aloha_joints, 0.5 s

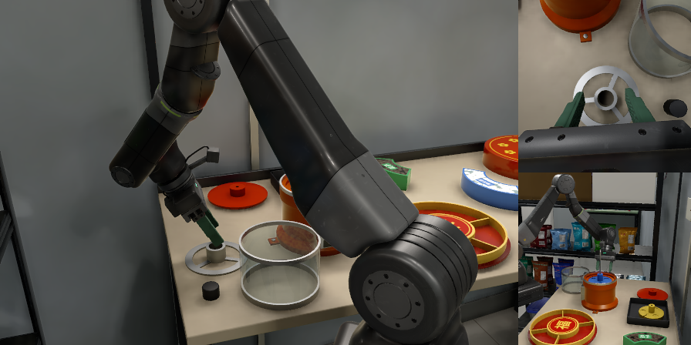R joints 17 49 86 -24 66 -37, 466 -267 864, -39 -26 -88, -56 83 0, 60. Torso joints 437. Camera 35 536 1364, 35 -86 -38, -93 -37 -3
[0.288, 0.862, 1.498, -0.412, 1.143, -0.641, 0.54, 0.437]

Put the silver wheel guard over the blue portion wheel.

[0.289, 0.895, 1.505, -0.418, 1.103, -0.624, 0.54, 0.437]
